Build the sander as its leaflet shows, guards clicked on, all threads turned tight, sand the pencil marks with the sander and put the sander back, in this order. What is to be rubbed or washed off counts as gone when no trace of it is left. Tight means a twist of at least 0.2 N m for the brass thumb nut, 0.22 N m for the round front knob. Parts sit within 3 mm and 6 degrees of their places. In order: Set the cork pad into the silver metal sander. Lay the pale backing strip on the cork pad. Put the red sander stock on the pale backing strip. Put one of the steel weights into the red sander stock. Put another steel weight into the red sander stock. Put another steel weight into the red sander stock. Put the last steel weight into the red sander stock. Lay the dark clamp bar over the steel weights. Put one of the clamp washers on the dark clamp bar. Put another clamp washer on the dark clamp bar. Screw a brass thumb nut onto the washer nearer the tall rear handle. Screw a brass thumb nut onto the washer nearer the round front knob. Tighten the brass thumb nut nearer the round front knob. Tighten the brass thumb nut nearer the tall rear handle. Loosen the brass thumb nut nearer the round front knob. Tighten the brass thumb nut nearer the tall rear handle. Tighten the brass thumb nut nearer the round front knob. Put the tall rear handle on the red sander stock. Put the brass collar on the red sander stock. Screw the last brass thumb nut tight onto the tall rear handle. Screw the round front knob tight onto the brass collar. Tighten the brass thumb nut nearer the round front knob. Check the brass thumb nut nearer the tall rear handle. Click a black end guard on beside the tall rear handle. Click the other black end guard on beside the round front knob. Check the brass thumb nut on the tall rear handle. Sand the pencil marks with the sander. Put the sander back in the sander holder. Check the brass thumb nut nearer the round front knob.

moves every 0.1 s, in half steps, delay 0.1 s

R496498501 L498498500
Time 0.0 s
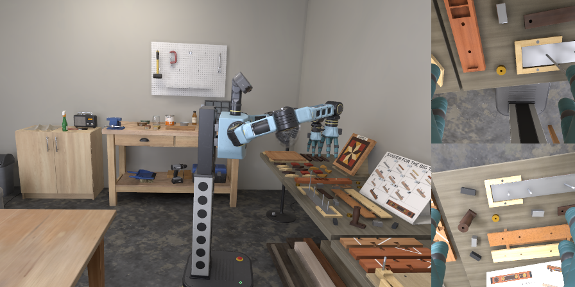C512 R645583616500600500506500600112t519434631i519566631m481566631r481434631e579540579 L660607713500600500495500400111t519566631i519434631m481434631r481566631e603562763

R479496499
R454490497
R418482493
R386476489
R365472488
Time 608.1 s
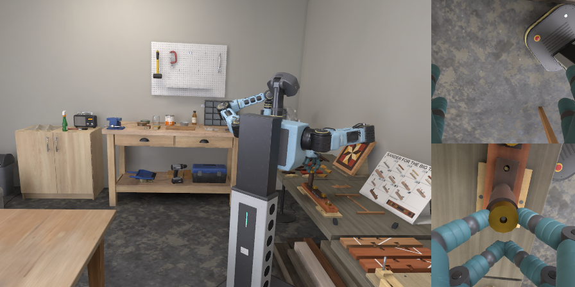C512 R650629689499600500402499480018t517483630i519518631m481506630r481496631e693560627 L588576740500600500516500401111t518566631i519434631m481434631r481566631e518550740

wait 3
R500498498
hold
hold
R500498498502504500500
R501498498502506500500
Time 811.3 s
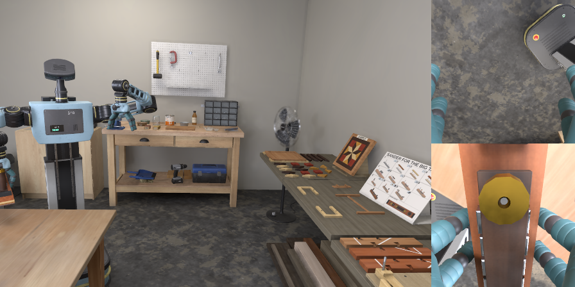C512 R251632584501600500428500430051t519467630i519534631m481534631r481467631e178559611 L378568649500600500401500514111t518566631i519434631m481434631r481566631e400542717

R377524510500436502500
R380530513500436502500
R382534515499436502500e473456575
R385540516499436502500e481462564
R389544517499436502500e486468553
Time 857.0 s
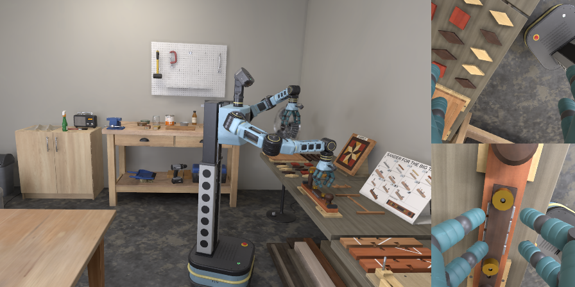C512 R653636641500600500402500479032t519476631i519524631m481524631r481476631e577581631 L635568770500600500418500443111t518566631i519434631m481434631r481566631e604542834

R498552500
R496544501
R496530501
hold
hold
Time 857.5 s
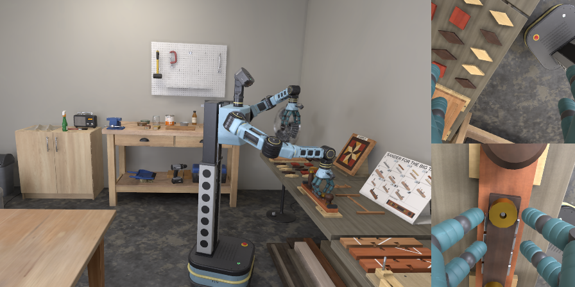C512 R653646641500600500402500481034t519475631i519525631m481525631r481475631e577584632 L635568770500600500418500443111t518566631i519434631m481434631r481566631e604542834

hold
hold
Rt500506500i500496500m500495500r500504500
hold
Rt500506500i500496500r500504500
Rt500506500i500496500m500495500r500504500
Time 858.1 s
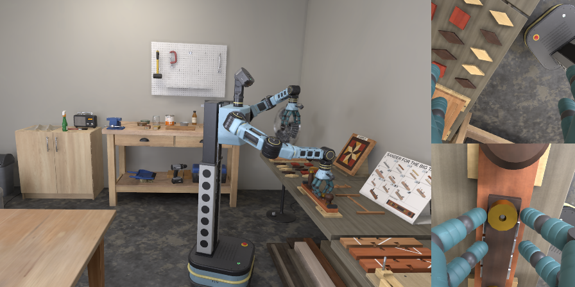C512 R653646641500600500402500481026t519480631i519522631m481521631r481478631e577584632 L635568770500600500418500443111t518566631i519434631m481434631r481566631e604542834

Rt500501499i500496500m500495500r500504500
Rt500500499i500496500r500504500
Ri500501500m500495500r500504500
Rm500495500r500504500
Rr500504500
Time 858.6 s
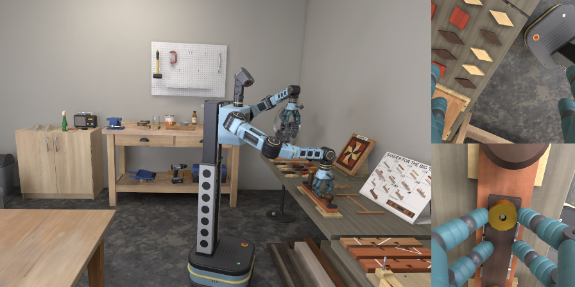C512 R653646641500600500402500481024t519480631i519520631m481515631r481483631e577584632 L635568770500600500418500443111t518566631i519434631m481434631r481566631e604542834

Rt500500501m500495500r500504500
Rt500499500m500495500r500504500
Rt500499500r500504500
Rt500500499m500495500r500499500
Rm500495500
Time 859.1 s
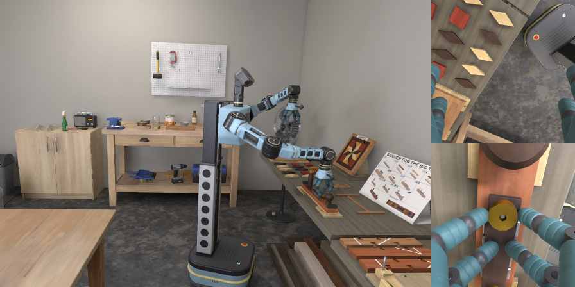C512 R653646641500600500402500481026t519479631i519521631m481509631r481489631e577584632 L635568770500600500418500443111t518566631i519434631m481434631r481566631e604542834

Rt500505499i500493498m500494497r500506498
Rt500515495i500477491m500480488r500523489
Rt500525489i500464480m500469476r500536477
Rt500527486i500461476m500467473r500536473
Rt500527486i500461475r500535473
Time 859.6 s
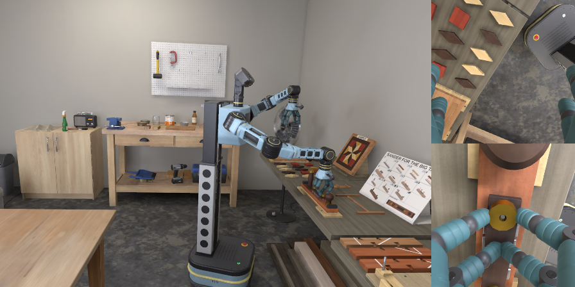C512 R653646641500600500402500481018t518483630i519517630m481503629r481493629e577584632 L635568770500600500418500443111t518566631i519434631m481434631r481566631e604542834

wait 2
R498498500500504500500
R498498500500508500500
R500498500500510498500
R500498500500512498500
R500498500500514498500
R500498500500514500500
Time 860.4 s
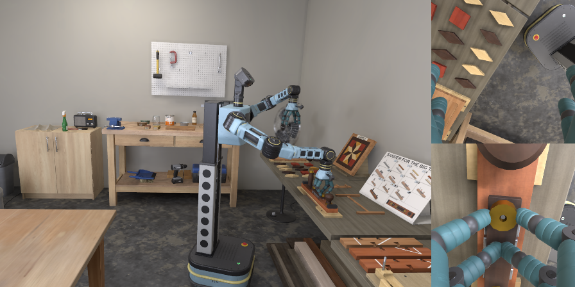C512 R654646641500600500401500485018t518483630i519517630m481503629r481493629e577584633 L635568770500600500418500443111t518566631i519434631m481434631r481566631e604542834

R500498500500516500500
R500498500500516500500
R500498500500514500500
hold
hold
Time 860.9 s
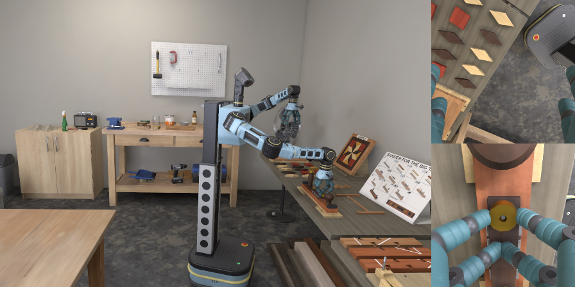C512 R654646641500600500400500495018t518483630i519517630m481503629r481493629e578584633 L635568770500600500418500443111t518566631i519434631m481434631r481566631e604542834

hold
hold
R498498500500504498500
R498498500500508498500
R498498500500510500500
R500498500500512500500
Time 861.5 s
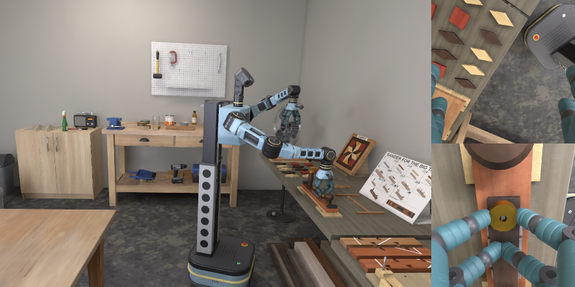C512 R654646641500600500400500497018t518483630i519517630m481503629r481493629e578584633 L635568770500600500418500443111t518566631i519434631m481434631r481566631e604542834

R500498500500514500500
R500498500500516500500
hold
hold
hold
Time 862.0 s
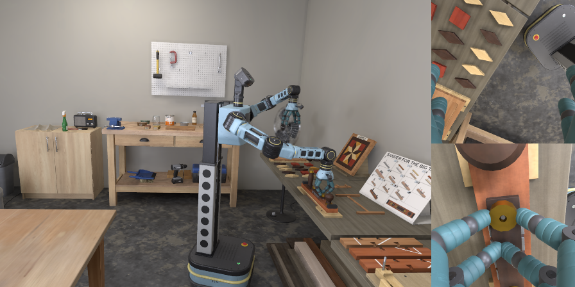C512 R655646641500600500400500505018t518483630i519517630m481503629r481493629e578584634 L635568770500600500418500443111t518566631i519434631m481434631r481566631e604542834

hold
Rt501520491i499469483m500474481r500528481
Rt500507498i500489496m500490495r500510495
Rt500499500i500501500m500501500r500499500
Rt500497500i500503500m500503500r500497500
Rt500495500i500505500m500505500r500495500
Rt501484500i500515500m500523501r500481501
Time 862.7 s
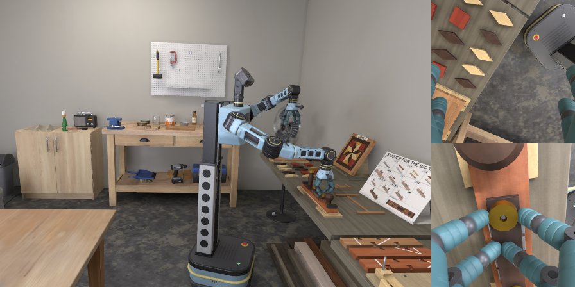C512 R655646641500600500400500506025t517479630i519521630m481506629r481490630e578584634 L635568770500600500418500443111t518566631i519434631m481434631r481566631e604542834

Rt501485501i500515500m500524502r500480501
Rt501493501i500508501
Ri500501500m500511500r500491500
Rm500505500
Rm500503500
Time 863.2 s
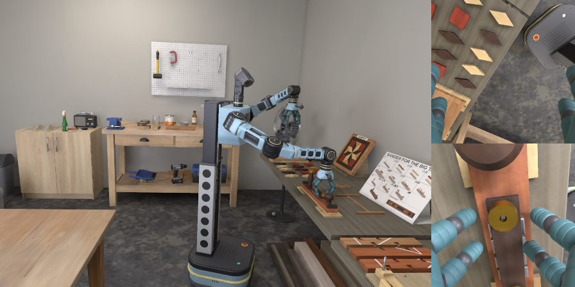C512 R655646641500600500400500506047t518469631i519532631m481530631r481470631e578584634 L635568770500600500418500443111t518566631i519434631m481434631r481566631e604542834

Ri500499500
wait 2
R498472500t500488500i500512500m500512500r500487500
R496448501t500485500i500515500m500515500r500484500
R496422501r500486500
R494412499m500508500
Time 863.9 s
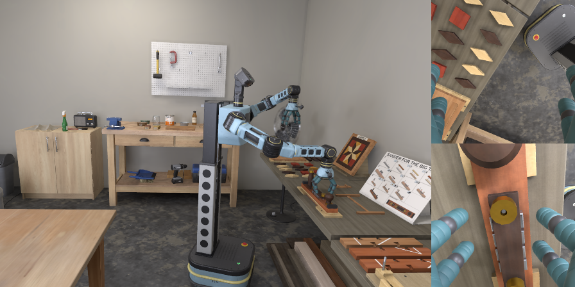C512 R655640641500600500400500506071t518456631i519543631m481542631r481457631e578582632 L635568770500600500418500443111t518566631i519434631m481434631r481566631e604542834

R490404502
R484402504
R475396506
R467396510
R465408509
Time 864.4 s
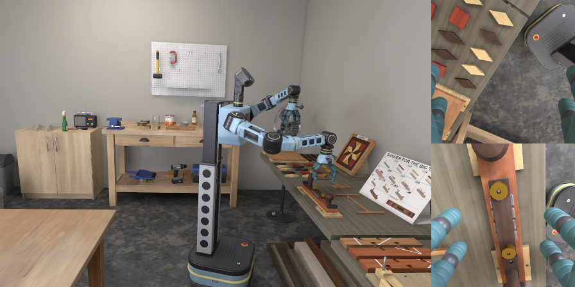C512 R652621642501600499400501506075t518454631i519546631m481546631r481454631e576576628 L635568770500600500418500443111t518566631i519434631m481434631r481566631e604542834

R469428510
R479456505
R488478503
hold
hold
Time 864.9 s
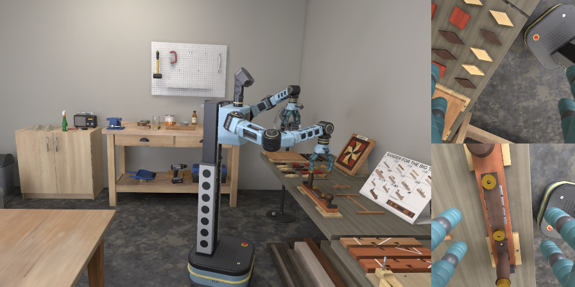C512 R648611643500600500400500506075t518454631i519546631m481546631r481454631e575573625 L635568770500600500418500443111t518566631i519434631m481434631r481566631e604542834

hold
hold
hold
hold
hold
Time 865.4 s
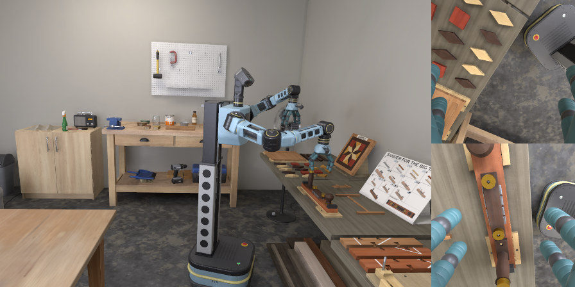C512 R648611643500600500400500506075t518454631i519546631m481546631r481454631e575573625 L635568770500600500418500443111t518566631i519434631m481434631r481566631e604542834

hold
hold
hold
hold
hold
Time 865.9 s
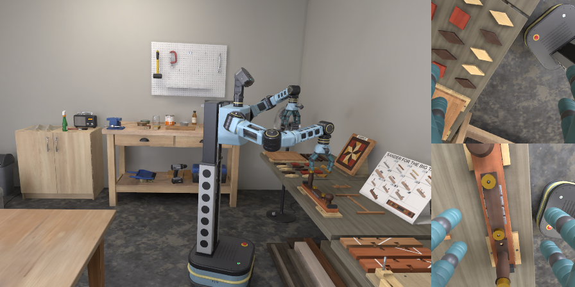C512 R648611643500600500400500506075t518454631i519546631m481546631r481454631e575573625 L635568770500600500418500443111t518566631i519434631m481434631r481566631e604542834

done
